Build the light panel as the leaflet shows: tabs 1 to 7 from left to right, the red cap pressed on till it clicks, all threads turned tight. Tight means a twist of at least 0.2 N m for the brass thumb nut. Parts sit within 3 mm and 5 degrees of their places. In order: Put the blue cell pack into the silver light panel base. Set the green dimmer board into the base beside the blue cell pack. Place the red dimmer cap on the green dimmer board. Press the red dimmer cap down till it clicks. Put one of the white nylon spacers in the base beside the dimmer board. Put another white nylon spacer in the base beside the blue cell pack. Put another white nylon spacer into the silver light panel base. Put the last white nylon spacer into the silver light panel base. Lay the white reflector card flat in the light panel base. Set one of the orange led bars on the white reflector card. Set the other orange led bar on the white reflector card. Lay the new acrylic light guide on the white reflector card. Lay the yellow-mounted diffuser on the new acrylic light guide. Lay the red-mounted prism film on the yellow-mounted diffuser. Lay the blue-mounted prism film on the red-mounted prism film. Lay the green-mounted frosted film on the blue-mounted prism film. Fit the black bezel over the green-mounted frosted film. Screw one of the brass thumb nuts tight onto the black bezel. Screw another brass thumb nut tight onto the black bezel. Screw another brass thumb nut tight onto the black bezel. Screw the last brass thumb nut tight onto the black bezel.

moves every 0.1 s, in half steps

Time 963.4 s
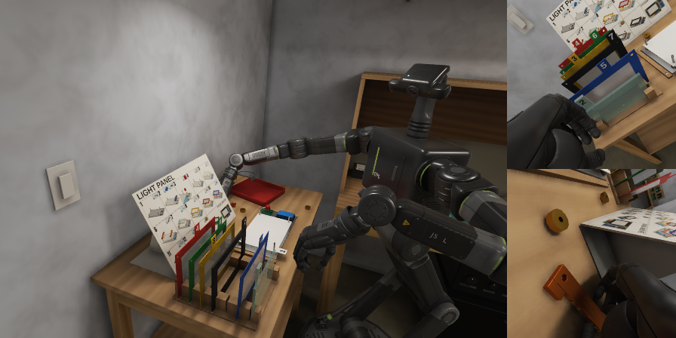C522 R468667542459591504492500400021t516522607i517572607m506543574r490540566l479539559e559602575 L542616387500600500594499465013t515468625i521439625m504440625r488439622l473436609e633581343

Ri501495501
Ri501495500
R503502505t500502500i501495500
Ri500495500
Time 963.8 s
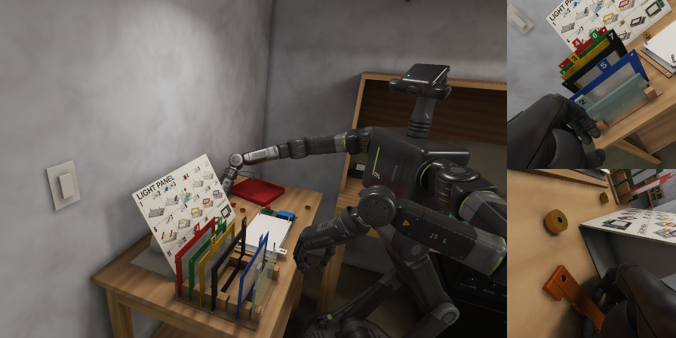C522 R468667541459591504492500400013t517527607i518566607m506543574r490540566l479539559e559602575 L542616387500600500594499465013t515468625i521439625m504440625r488439622l473436609e633581343

Rt500502499i500495500
Rt500503500i500495501
Ri500498501
Rt500502499i500497499m500500499r500500499
Rt501506497i501494497m500500497r500500497l500500497
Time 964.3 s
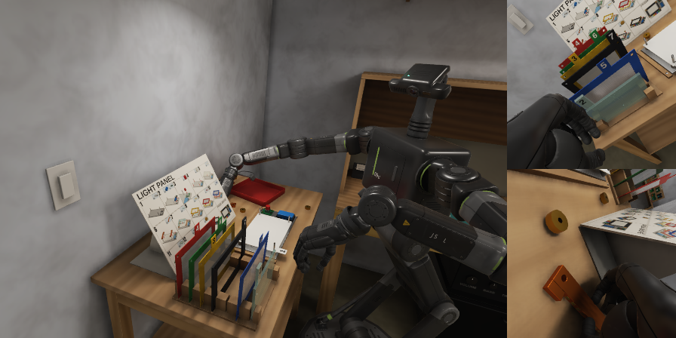C522 R468667542459591504492500400009t517529607i518562608m506543574r490540566l479539559e559602575 L542616387500600500594499465013t515468625i521439625m504440625r488439622l473436609e633581343

Rt501509495i502491495l501500497
Rm500500497r500500497
Rt501510496i502489495m500500497r500500497l501501498
Rm500500497l501501498
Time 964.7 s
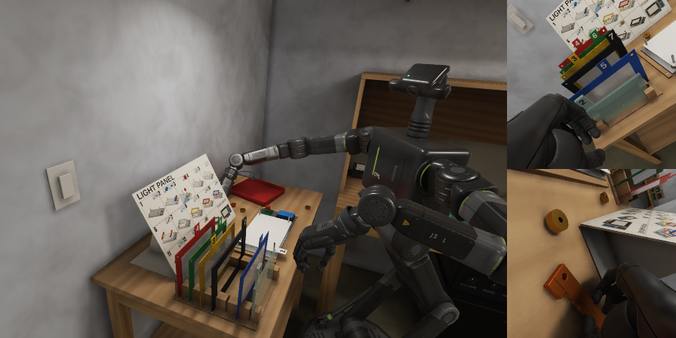C522 R468667542459591504492500400008t517530606i518563608m506543569r490540562l479540556e559602575 L542616387500600500594499465013t515468625i521439625m504440625r488439622l473436609e633581343

Rm500500497r500500497l500500498
Rm500500497r500500497l500500498
hold
R501486502m500500497r500501497l500501498
